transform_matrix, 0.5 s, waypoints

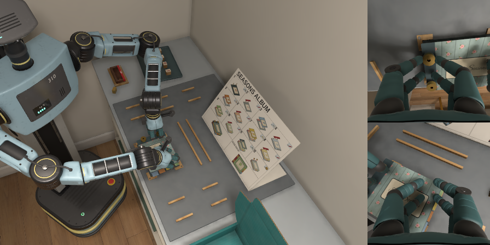R 548 157 73, 6 64 -77, 100 -9 0, 17, tips 19 -16 131, 19 17 131, -19 16 131, -19 -16 131. L 424 218 65, 1 0 -100, 78 -62 1, 19, tips 19 18 131, 19 -18 131, -19 -15 130, -19 13 130. Base. Camera 903 -374 1132, -30 53 -79, 84 54 4
right matrix: 0.072 0.996 0.060 0.548 0.764 -0.094 0.638 0.157 0.641 0.000 -0.767 0.073; gripper: 0.017; thumb: 0.019 -0.016 0.131; index: 0.019 0.017 0.131; middle: -0.019 0.016 0.131; ring: -0.019 -0.016 0.131
left matrix: 0.621 0.784 0.009 0.424 0.784 -0.621 -0.002 0.218 0.004 0.008 -1.000 0.065; gripper: 0.019; thumb: 0.019 0.018 0.131; index: 0.019 -0.018 0.131; middle: -0.019 -0.015 0.130; ring: -0.019 0.013 0.130
base: 0.000 0.000 0.000

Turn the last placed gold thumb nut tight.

right matrix: 0.070 0.996 0.061 0.548 0.765 -0.093 0.637 0.158 0.640 0.002 -0.768 0.067; thumb: 0.019 -0.016 0.130; index: 0.019 0.016 0.132; middle: -0.019 0.016 0.132; ring: -0.019 -0.023 0.133
left matrix: 0.920 -0.393 0.000 0.419 -0.393 -0.920 -0.003 0.240 0.001 0.003 -1.000 0.065; gripper: 0.004; thumb: 0.019 0.015 0.130; index: 0.019 -0.014 0.130; ring: -0.019 0.014 0.130
